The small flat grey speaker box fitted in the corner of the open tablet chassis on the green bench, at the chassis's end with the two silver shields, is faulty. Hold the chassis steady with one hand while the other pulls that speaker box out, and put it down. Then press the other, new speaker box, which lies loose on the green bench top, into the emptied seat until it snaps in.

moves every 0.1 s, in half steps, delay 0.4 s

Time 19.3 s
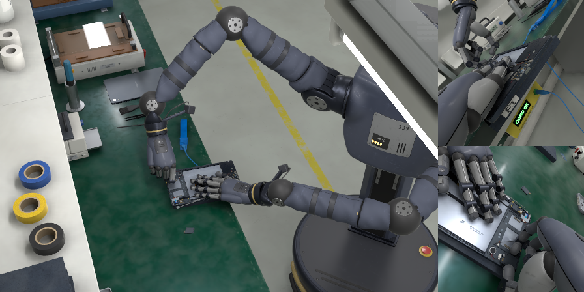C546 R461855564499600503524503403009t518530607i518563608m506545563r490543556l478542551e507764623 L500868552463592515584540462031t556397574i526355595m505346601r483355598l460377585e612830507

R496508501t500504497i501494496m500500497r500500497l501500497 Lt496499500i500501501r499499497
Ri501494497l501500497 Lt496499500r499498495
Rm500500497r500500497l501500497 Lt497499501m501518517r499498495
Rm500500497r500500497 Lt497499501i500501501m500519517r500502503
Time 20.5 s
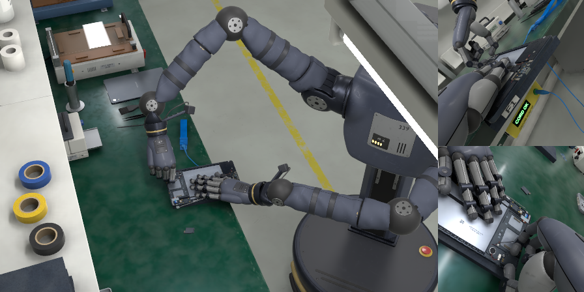C546 R461855564499600503524503403005t517532606i518561609m506544566r490540559l479540553e507764623 L500868552463592516584540462029t553395575i527356596m505346601r482354596l460377585e612830507

R498488498 Li500499496r500500499
Lt501500500r500501500
Rm500501500r500502499l500501499 Li500498495
Li500500499m500521519r500502503
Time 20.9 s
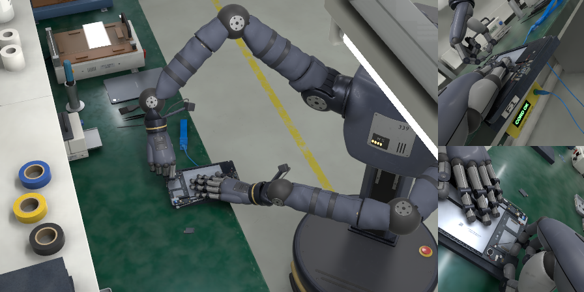C546 R461850564499600503524503403005t517532606i518561608m506544563r490541557l479541552e508762623 L500868552463592516584540462030t555396575i527356596m504346601r482354597l460377585e612830507

R498500498498500500500 Lt501501500i500503505
R499486494495502507500 Lt500501500i500504507m500522519
R500472490488502514500 Lt499500500i500502504r500503503
R503462479481502523500 Li500501502r500503503
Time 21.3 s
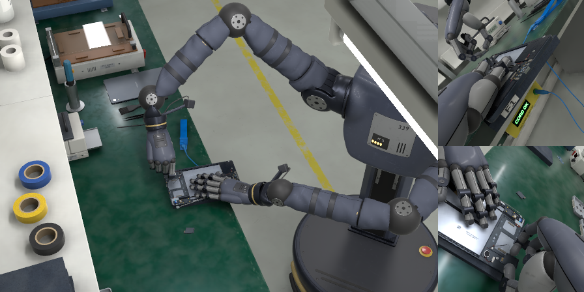C546 R461849564499600503524503403006t517532606i518561608m506545563r490543556l478542551e509761623 L500868552463592515584540462031t556396574i527354592m504345600r482354596l460377585e612830507

R505464467478502528500 Lt503501500m500522519
R506468459476502528500 Lt502500500
R506474450474502526500 Li500502502m500522519r500503503
R507480442472504527500
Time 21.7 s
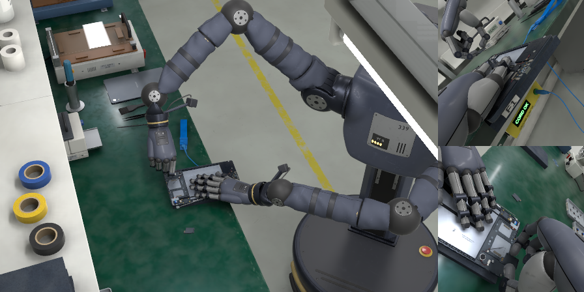C546 R462845563491600496523498403006t517532606i518561608m506545563r490543556l478542550e512759628 L500868552463592516584540462030t555396574i527356596m505346601r482355597l460377585e612830507

R508486434471504525500 Lt498499500i500502503
R510492420471506523500 Lm500523519r500503504
R510498407473508520500 Lt499500500
R509512399481510507500 Lt501500500i500504504r501503504
